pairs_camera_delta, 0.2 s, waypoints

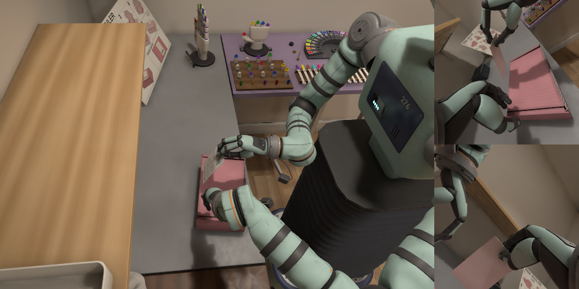R 15 25 813, -85 32 43, -53 -55 -65, 0, tips 14 39 102, 19 45 104, 4 46 105. L -2 172 787, -3 66 75, 55 64 -54, 28, tips 13 -19 104, 18 -60 105, 3 -60 105. Base. Camera 837, 5 -63 -77

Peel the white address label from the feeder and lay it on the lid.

R: position x=-1 y=+0 z=-1 rotation rx=-0.1 ry=+0.0 rz=-0.2 thumb thumb_x=+1 thumb_y=+16 thumb_z=-8 index index_x=-3 index_y=-17 index_z=-9 middle middle_x=+0 middle_y=-7 middle_z=-4 | L: position x=+0 y=+0 z=+1 rotation rx=+0.1 ry=+0.1 rz=-0.2 grip=+1 thumb thumb_x=+0 thumb_y=+0 thumb_z=+0 index index_x=+0 index_y=+0 index_z=+0 middle middle_x=+0 middle_y=+0 middle_z=+0 | base forward=+1 left=+0 turn_left=+0.0
